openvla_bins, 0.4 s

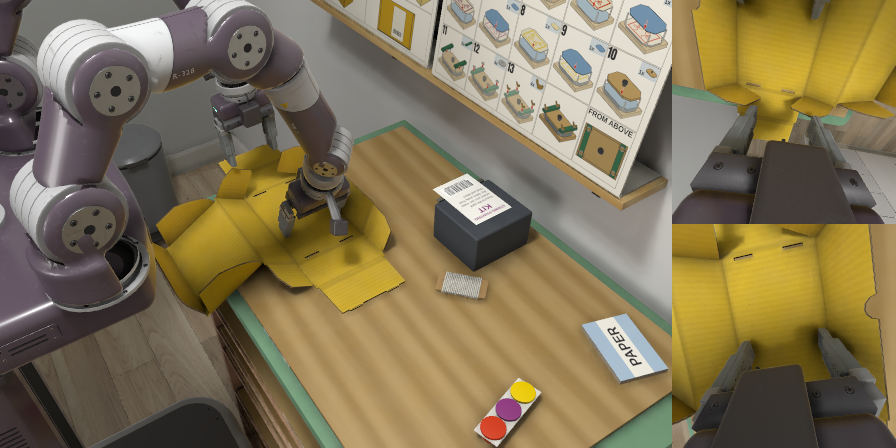R -47 -12 1197, -17 44 88, 85 -39 36, 93. L -157 -137 1226, 9 73 68, -85 41 -33, 73. Base. Camera 814, -6 -74 -67

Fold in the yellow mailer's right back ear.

128 128 128 128 128 128 250 81 147 108 126 126 131 28 128 128 128
